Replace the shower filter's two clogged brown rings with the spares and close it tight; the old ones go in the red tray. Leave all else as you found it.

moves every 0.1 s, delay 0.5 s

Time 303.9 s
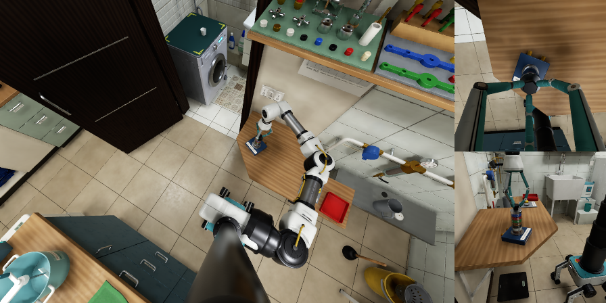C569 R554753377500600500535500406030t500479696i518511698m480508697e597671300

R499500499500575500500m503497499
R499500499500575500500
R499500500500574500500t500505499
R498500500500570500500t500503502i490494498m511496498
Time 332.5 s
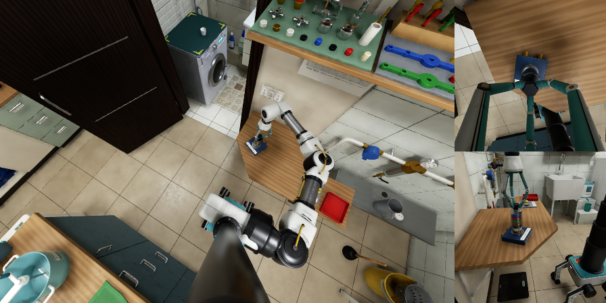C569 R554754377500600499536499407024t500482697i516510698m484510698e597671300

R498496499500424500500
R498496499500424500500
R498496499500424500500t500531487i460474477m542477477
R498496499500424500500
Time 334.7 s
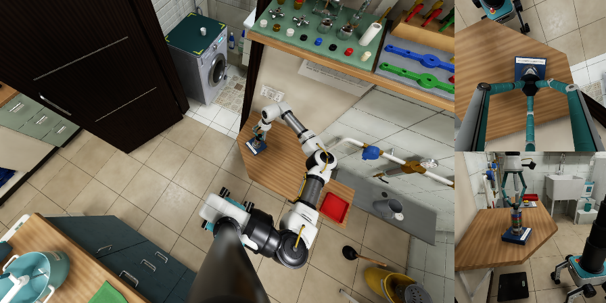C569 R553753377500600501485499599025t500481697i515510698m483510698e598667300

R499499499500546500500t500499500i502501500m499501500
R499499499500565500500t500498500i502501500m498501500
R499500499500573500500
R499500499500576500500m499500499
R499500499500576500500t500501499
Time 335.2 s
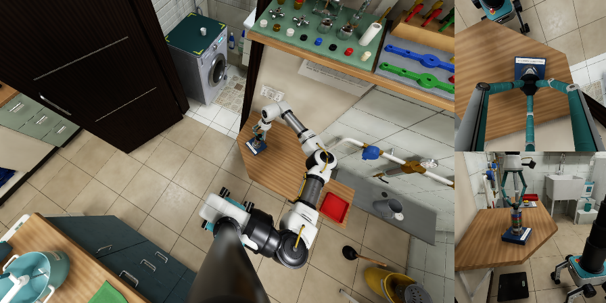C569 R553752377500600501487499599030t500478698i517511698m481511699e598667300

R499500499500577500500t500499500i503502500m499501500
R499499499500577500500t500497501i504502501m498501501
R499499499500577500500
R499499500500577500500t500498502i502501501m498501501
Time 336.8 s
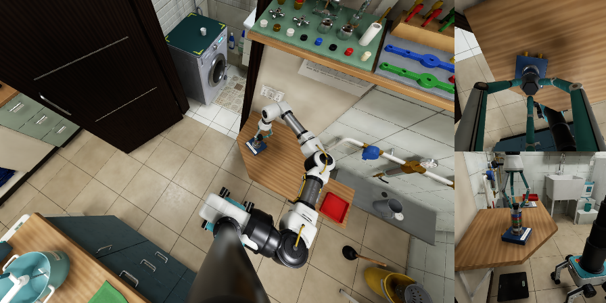C569 R554753377500600500512500401042t500472699i523514699m476514699e598670300

R499499499500577500500
R498499499500577500500
R498499499500577500500
R498499499500573500500
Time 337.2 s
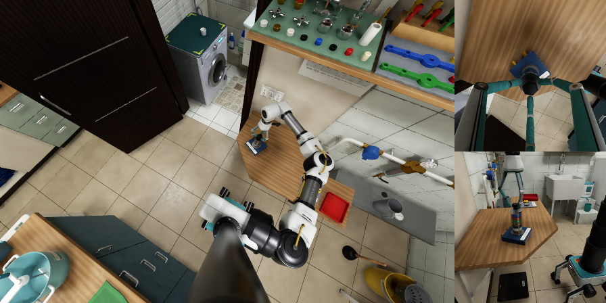C569 R554753377500600500435500424042t500472699i523514699m476514699e597672300

R499500499500554500500
R499499500
R499499500500513500500
hold
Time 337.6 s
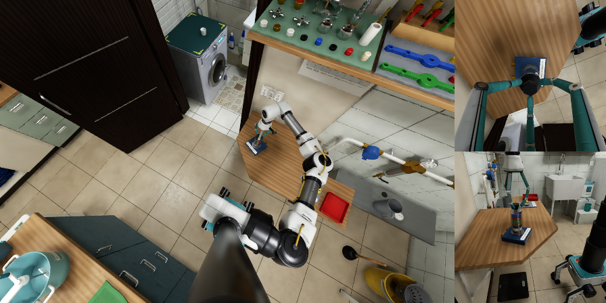C569 R554753377500600500400500498042t500472699i523514699m476514699e597673300

hold
hold
hold
R499499499500499500500t500505500i496497500m504498500
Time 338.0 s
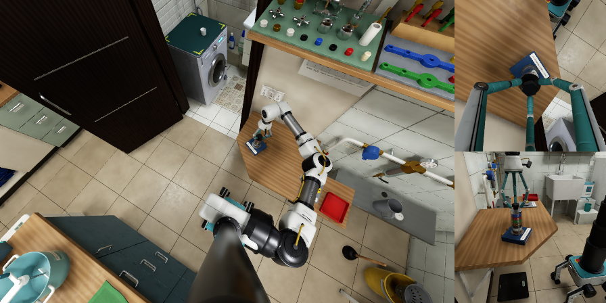C569 R554753377500600500414500551042t500472699i523514699m476514699e597675299

R499499499500497500500
R499499499500490500500t500505500i496497500m504498500
R498499500500480500500t500501500i499499500
R498498500500462499500t500514496i483491494m517490494
R498498500500445499500t500528489i466481484m534480484
R498498500500433500500t500536485i458475477m543475477
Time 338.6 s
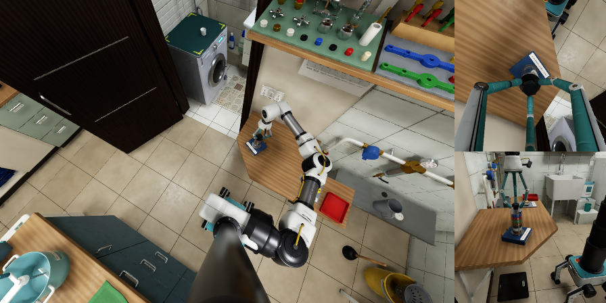C569 R554753377500600500415500553041t500473699i523513699m477513699e597675299

R498498500500428500500t500531487i463477480m539478480
R498497500500426500500t500529489i465478482m537480482
R498497500500425500500t500528489i466479483m535481483
R498497500500425500500t500527490i467479484
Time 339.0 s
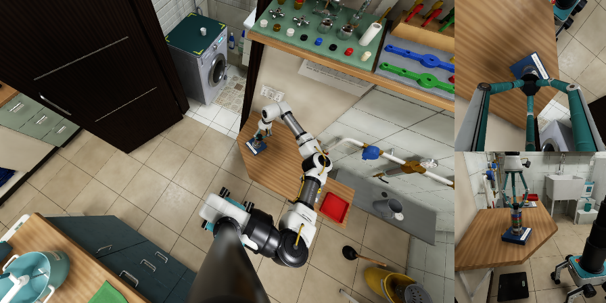C569 R554753377500600500407500537028t500479699i517510699m482510699e597674300

R498497500500425500500t500526490i468479484m534481484
R497497499500425500500
R497497499500425500500t500519494i476484490m525486490
R497497499500425500500t500517495i478486491m523487491
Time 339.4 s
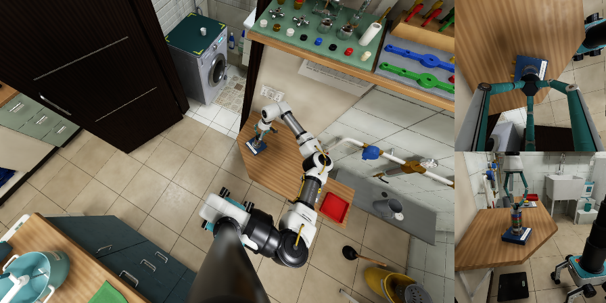C569 R554753377500600500406500465025t500481698i515510698m483509698e597673300

R497497499500425500500t500520493i474484489m526485489
R498497499500425500500t500523492i471482487m529484487
R498497499500425500500t500525491i469481485m531483486
R498497499500425500500t500524491
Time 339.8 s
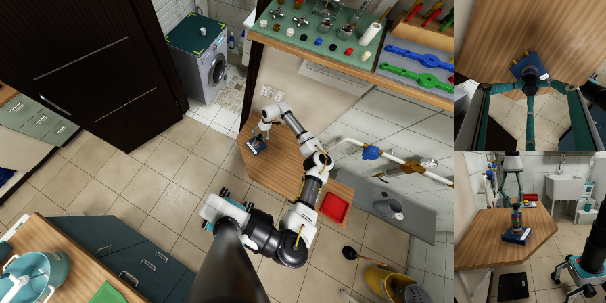C569 R554753377500600500461500408025t500481698i516509698m484510698e597671300

R498496499500425500500t500523492i470481486m530483487
R498496499500425500500i471481487
R498496499500425500500
R498496499500425500500
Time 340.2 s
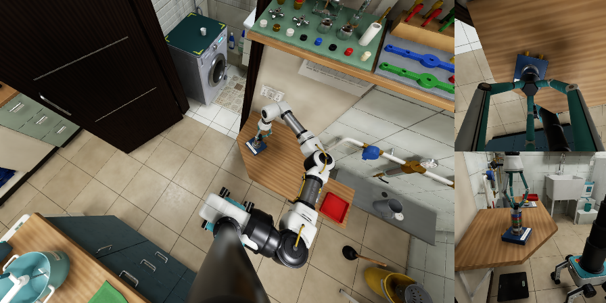C569 R554753377500600500540500408025t500481698i516510698m484510698e597670300

R498496499500425500500t500521492i472482487m528484487
R498496499500425500500t500521493i473482488m528484488
R498496499500425500500t500520493
R498496499500425500500t500521493i472482487m529484487
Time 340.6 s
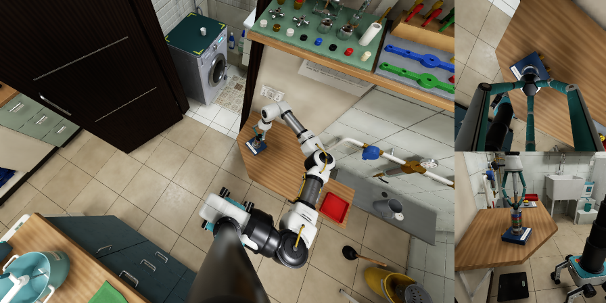C569 R554753377500600500594500466025t500481698i516510698m484510698e597669300

R498496499500425500500i473482487
R498496499500425500500
R498496499500429500500
R498496499500448499500
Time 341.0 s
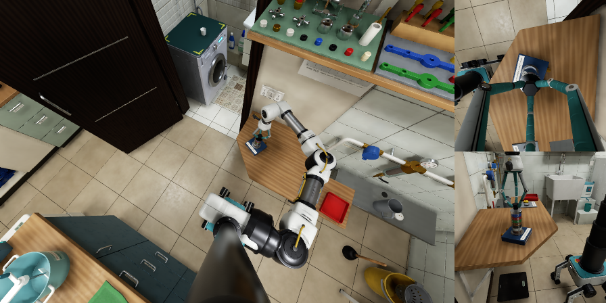C569 R554753377500600500590500544025t500481698i516510698m483510698e597668300

R498496499500470499500
hold
hold
hold
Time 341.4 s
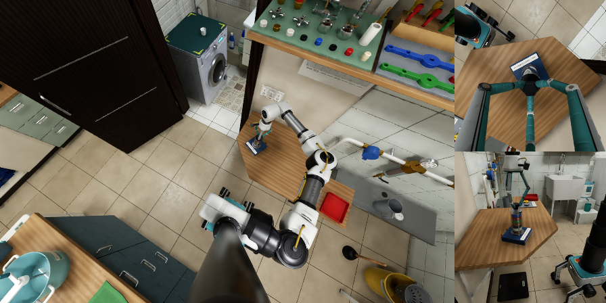C569 R554753377500600500530500596025t500481698i516510698m483510699e598667300

hold
R498499499
hold
hold
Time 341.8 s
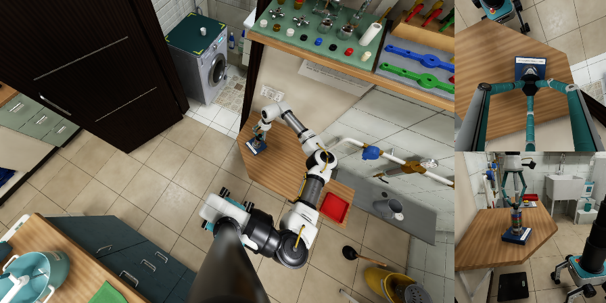C569 R554753377500600500485500599025t500481698i516510698m483510699e598667300

Rt500520493i474482488m528485488
R499498499t500512497i484489494m518491494
R499497499500501500500t500502499i497498499m503498499
R499496499t500499500i501500500m499500500
Rt500499500i501501500m499501500
R499497500500508500500t500499500i501501500m499501500
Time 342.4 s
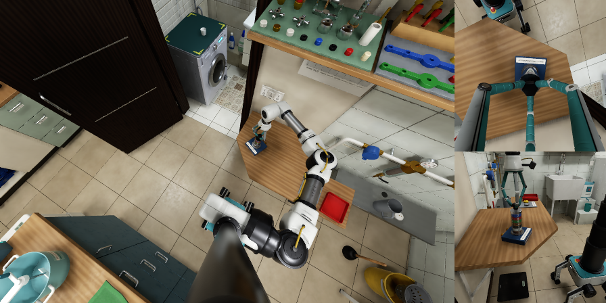C569 R554753377500600501484500599025t500481698i516510698m483510699e598667300

R499498500500527500500t500498500i502501500m499501500
R498499500500547500500t500495500i505502500m496502500
R498500499500561500500t500495500i505502500m496502500
R498500499500567500500t500496501
R499500499500569500500i502501501
R499499499500570500500
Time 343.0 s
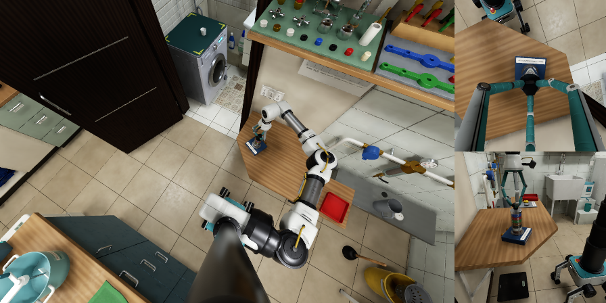C569 R554752377500600501486499599030t500479698i518511699m481512699e598666300

R499499500500570500500m499500500
R499499500500570500500
R499500500500570500500
R499500499501570500500
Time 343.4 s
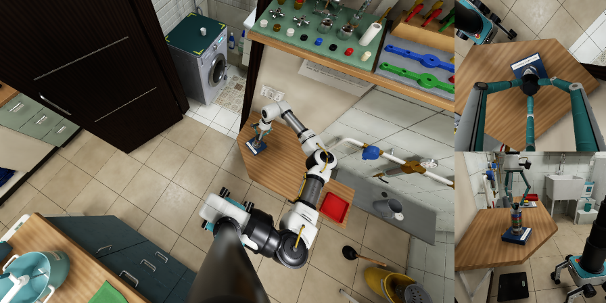C569 R554752377500600500541500591041t500473699i523513699m477514699e598667301

R499500499501570500500
R498500499501563500500
R498499499500543500500
R498499499500523500500
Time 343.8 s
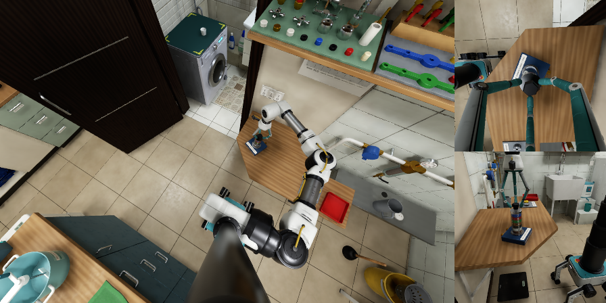C569 R554752377500600500592500539042t500472699i524514700m476514699e597668301

hold
hold
hold
R499499500500499500500t500501500i498499500m501500500
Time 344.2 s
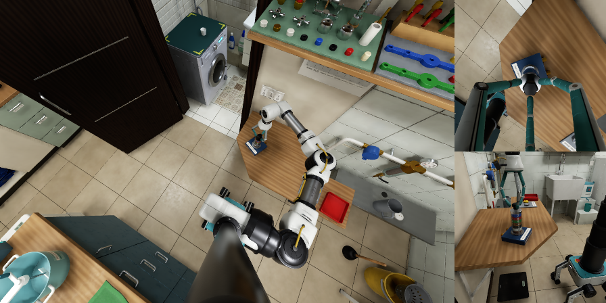C569 R554753377500600500594500466043t500472699i524514700m476514699e598669300

R499499500500497500500t500505500i495497500m504498500
R499499500500490500500
R498499500500480500500t500505500i495498500m504498500
R498498499500465499500t500501500i499500500m500500501
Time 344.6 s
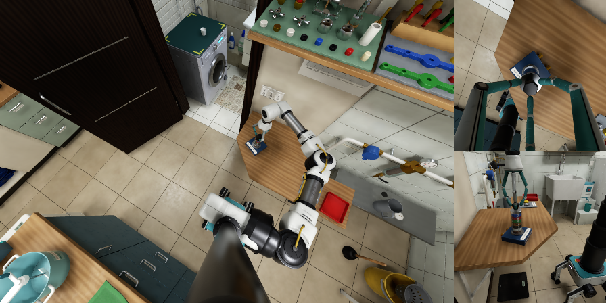C569 R554753377500600500585500447043t500472699i524514700m476514699e598669300

R498498499500451499500t500512496i483490494m515491495
R498498499500441500500t500526490i466480484m533481485
R498498499500436500500t500529489i463477481m536480483
R498497499500435500500t500520494i474483488m525487490
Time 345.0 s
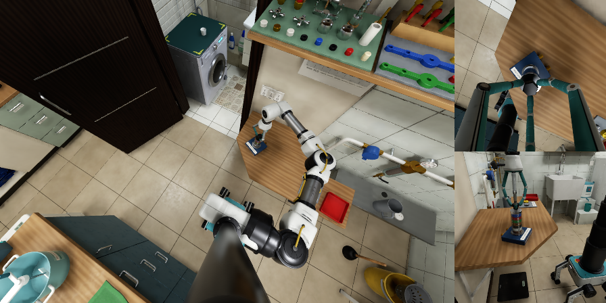C569 R554753377500600500588500452033t500477699i520511700m480512699e598669300

R498497499500435500500t500516495i478484490m522489492
R499497499500435500500t500515496i478484491m521489492
R499497500500434500500i479484491
R498497500500434499500
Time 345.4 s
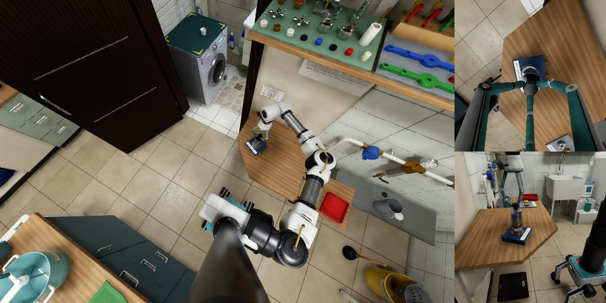C569 R554753377500600500600500501025t500482698i516511699m483509698e598668300

R498497500500434499500t500514496i481485492m519491493
R498497500500434499500t500513496i482486493m518492494
R498496499500438500500i483487493m517492494
R498497499500454500500t500512496i484487493m517493494
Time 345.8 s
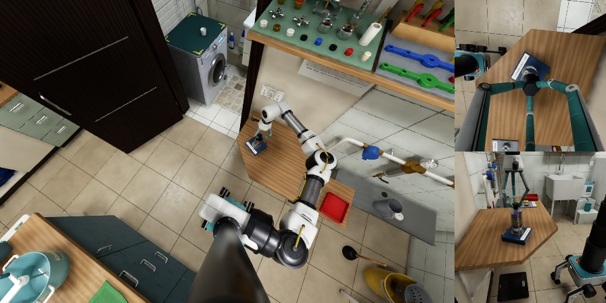C569 R554753377500600500576500566026t500481698i516511699m483510698e598668300

Rt500513496i483487493m518492494
Rt500515496i480485492m520491493
Rt500517495i478484491m522490492
Rt500518494i477483490m524489491
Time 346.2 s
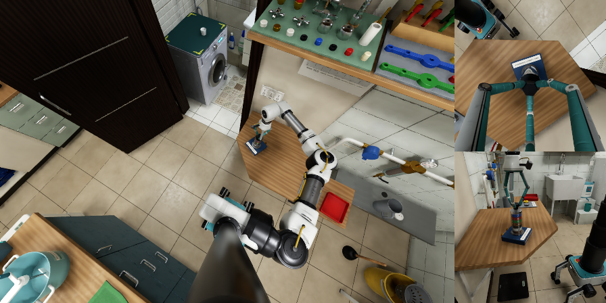C569 R554753377500600500514500599026t500481698i516510699m483509699e598667300

Rt500516495i479484491m522490492
R498496500t500514495i482486492m519492493
R498494500t500513496i483486493m518493494
R498491500i484487493m517493494
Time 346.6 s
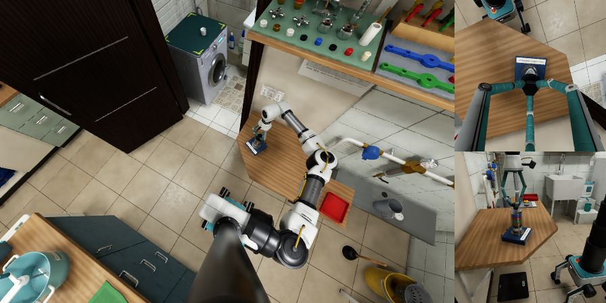C569 R554753377500600500483500599026t500481699i516510699m483509699e598666300

R498489499t500514496i482486492m519492494
R498499499i482486492m518493494
hold
hold
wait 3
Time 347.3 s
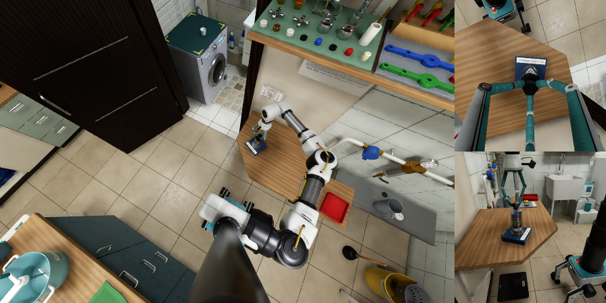C569 R553752377500600500483500599026t500481699i516510699m483510699e597666300

Rt500512497i485489494m515493495
Rt500505499i494495498m506497498
R498499499500501500500t500499500i501500500m499500500
R498499499500504500500t500499500m499501500
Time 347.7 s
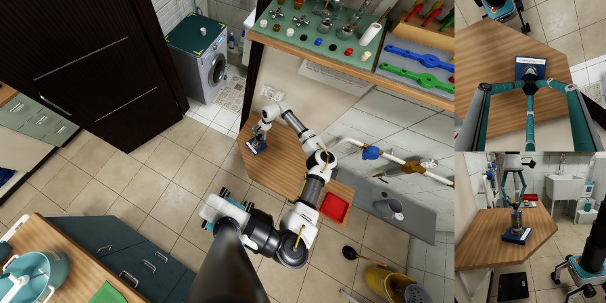C569 R554752377500600501483500599026t500481699i516509699m483510699e598666300

R498499499500523500500t500498500i502501500m499501500
R499499500500545500500t500498500i502501500m499501500
R499499500500563500500t500496500i504503500m497502500
R499500500500571500500t500495500i505503500m495502500
R499499499500574500500m496502500
R499499499500575500500m498501500
R499499499500575500500
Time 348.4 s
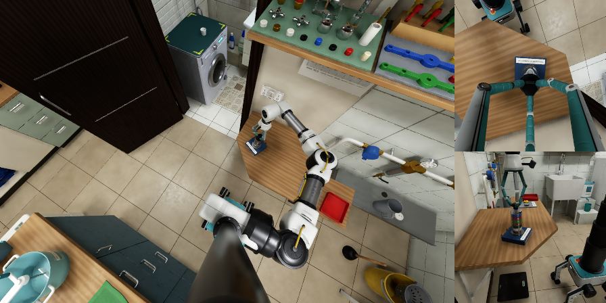C569 R553752377500600500489500599030t500478699i518510699m480511699e598666301

R499499499500575500500i501500500
R499500499500575500500t500499500
R499500500500575500500
R499500500500575500500
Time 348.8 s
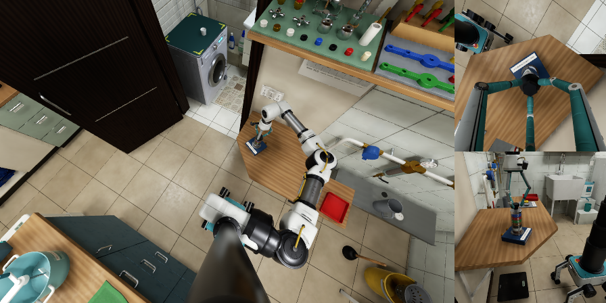C569 R554753377500600500556500583041t500473699i523513700m476514699e598667301

R498499500500575500500
R498499499501575500500
R498499499501575500500
R499499499500575500500
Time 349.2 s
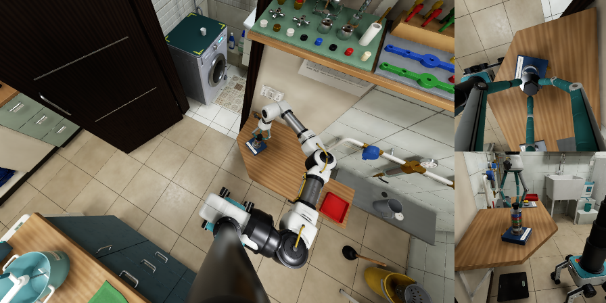C569 R554752377500600500599500517043t500473699i524514700m476514699e598668301

R499499500500575500500
R499499500500576500500
R498499500500575500500
R498499499500575500500
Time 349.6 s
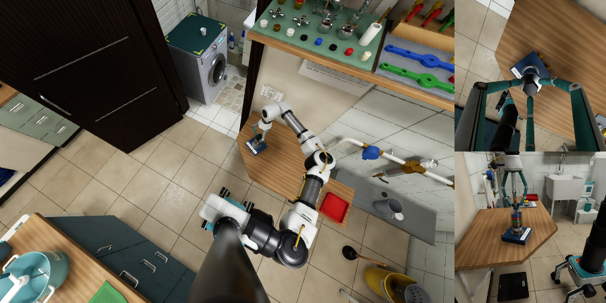C569 R554753377500600500580500440043t500472699i524514700m476514699e597669300

R498500499500575500500
R499500499500575500500
R499500499500572500500
R499499499500553500500
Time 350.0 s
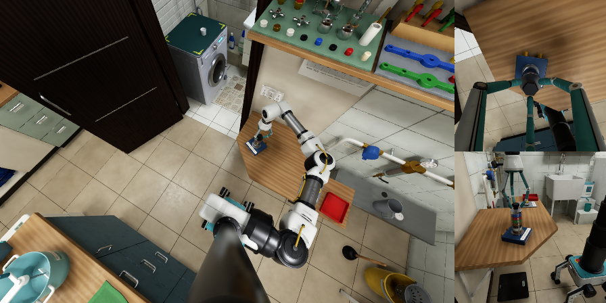C569 R554753377500600500511500401043t500472699i524514700m476514699e598670300

R499499500500531500500
hold
R498499500
hold
